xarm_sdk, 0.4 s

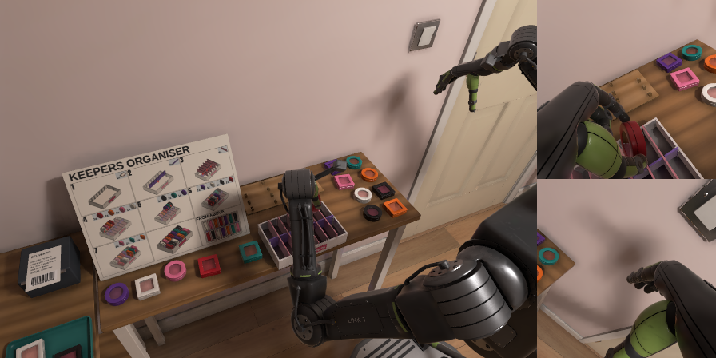R 450 -333 1077, 0 0 -100, 100 0 0, 96, tips 15 -12 123, 21 106 124, 4 106 125, -13 107 122, -28 104 102. L 481 147 911, -10 -37 -92, -95 30 -2, 30, tips 16 -15 125, 15 -75 125, 7 -45 63, -10 -43 56, -22 -41 51. Base. Camera -24 613 1621, 61 -39 -69, -54 -84 -1
right.set_servo_cartesian([450.2, -333.0, 1077.3, -179.9, -0.1, 90.0])
right.set_gripper_position(850)
right.move_thumb(14.9, -11.9, 123.1)
right.move_index(21.1, 105.6, 124.2)
right.move_middle(3.9, 106.2, 125.3)
right.move_ring(-12.6, 106.7, 121.6)
right.move_little(-28.2, 104.3, 102.2)
left.set_servo_cartesian([480.9, 147.1, 910.8, -178.8, -22.6, -107.8])
left.set_gripper_position(266)
left.move_thumb(15.6, -14.8, 124.6)
left.move_index(14.8, -74.7, 125.2)
left.move_middle(6.5, -45.1, 62.8)
left.move_ring(-10.1, -43.2, 55.5)
left.move_little(-21.8, -41.4, 50.7)
base.move(0.0, 0.0, 0.0)

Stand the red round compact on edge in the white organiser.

right.set_servo_cartesian([450.3, -333.1, 1077.3, -180.0, 0.0, 90.0])
left.set_servo_cartesian([493.4, 176.2, 892.5, -185.1, -37.3, -97.7])
left.set_gripper_position(133)
left.move_thumb(16.3, -26.9, 123.3)
left.move_index(16.1, -63.5, 123.3)
left.move_middle(6.6, -45.1, 62.8)
left.move_ring(-10.2, -43.5, 55.3)
left.move_little(-21.4, -41.4, 50.7)
base.move(0.1, -0.1, 0.0)
